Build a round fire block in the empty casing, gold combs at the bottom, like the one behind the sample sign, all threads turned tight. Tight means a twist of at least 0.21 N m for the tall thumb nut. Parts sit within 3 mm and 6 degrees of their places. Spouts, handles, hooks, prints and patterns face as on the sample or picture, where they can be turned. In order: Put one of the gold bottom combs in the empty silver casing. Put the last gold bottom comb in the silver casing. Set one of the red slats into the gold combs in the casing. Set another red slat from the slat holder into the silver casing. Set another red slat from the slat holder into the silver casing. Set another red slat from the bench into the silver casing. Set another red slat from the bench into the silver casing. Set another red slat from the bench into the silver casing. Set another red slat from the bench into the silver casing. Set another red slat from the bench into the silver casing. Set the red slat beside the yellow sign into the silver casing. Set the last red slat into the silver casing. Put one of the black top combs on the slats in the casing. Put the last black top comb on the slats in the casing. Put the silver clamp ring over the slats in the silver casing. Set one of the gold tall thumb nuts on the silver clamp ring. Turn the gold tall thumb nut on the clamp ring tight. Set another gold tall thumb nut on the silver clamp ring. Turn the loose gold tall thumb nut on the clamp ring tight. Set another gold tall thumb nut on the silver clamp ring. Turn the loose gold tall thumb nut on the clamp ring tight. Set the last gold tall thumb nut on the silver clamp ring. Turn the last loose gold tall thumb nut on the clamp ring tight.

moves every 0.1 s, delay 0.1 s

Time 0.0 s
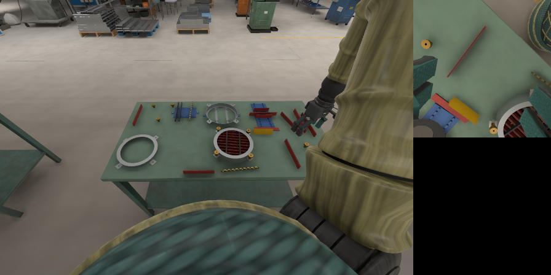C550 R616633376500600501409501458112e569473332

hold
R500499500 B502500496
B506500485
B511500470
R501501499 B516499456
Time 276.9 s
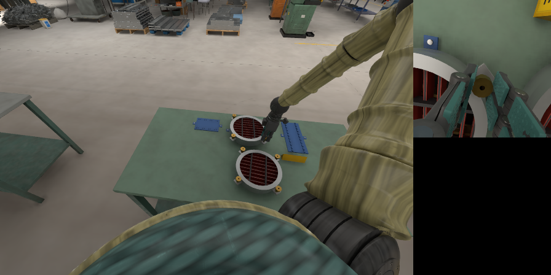C550 R587676401500600500476500403024e613513349

R499501500
R499502500
R499503500
R499502500
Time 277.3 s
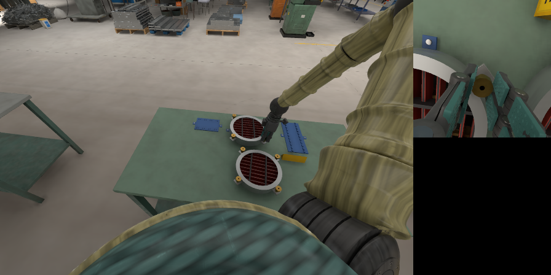C550 R587677401500600500476500403025e613514349

R499499499
hold
hold
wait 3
R498499500500514500500
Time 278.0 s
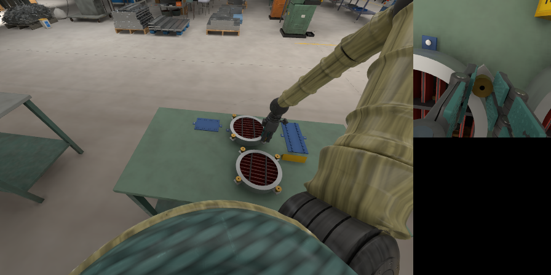C550 R587677401500600500476500403024e612513349

R498499500500529500500
R498499500500541500500
R498499499500550500500
R499499499500553499500
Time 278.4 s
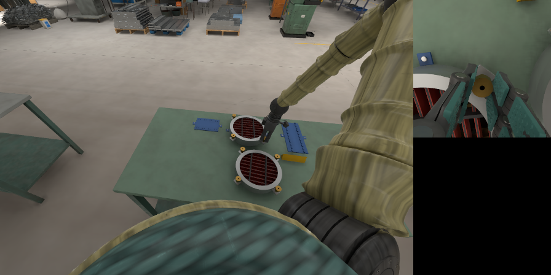C550 R587677401499600500441500419024e605511352

R499499499499555499500
R498499499499555499500
R498499499500554499500
R498499499500554499500
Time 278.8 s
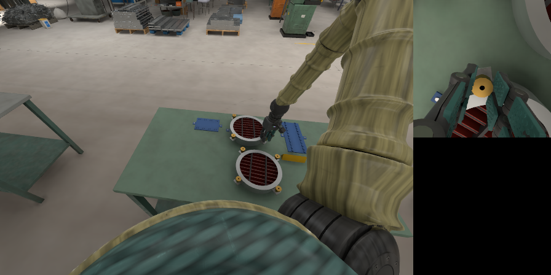C550 R587677401499600500401500488024e591507357

R498499499500555499500
R498499499499554499500e476499507
R498499499499555500500
R498499499500554500500
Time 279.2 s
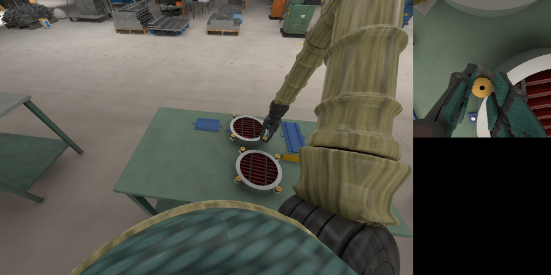C550 R588677401500600500431500572024e578506361

R498499499500554499500
R498499500499554499500
R498499500499554500500
R498499500500554500500
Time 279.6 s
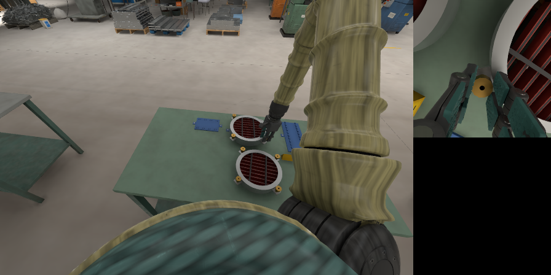C550 R588677401500600500496500600024e569507363

R498499500500555500500
R498499500499554499500
R498499500499554499500
R498499500500554499500
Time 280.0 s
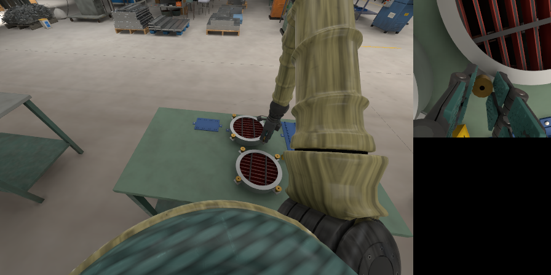C550 R587677401500600500571500571024e556509366

R498499500500554500500e465511507
R498499500500554500500
R498499500500554499500
R498499500499554499500
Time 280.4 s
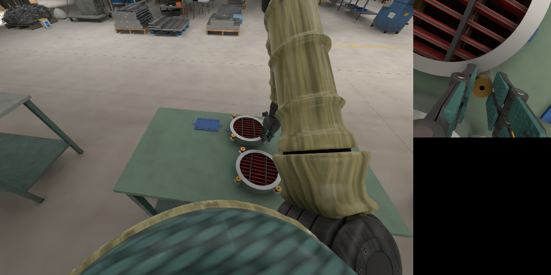C550 R587677401499600500599501485024e537515370

R498499500499552499500
R498499500499545499500
R498499500500535499510
R498499500500519499500
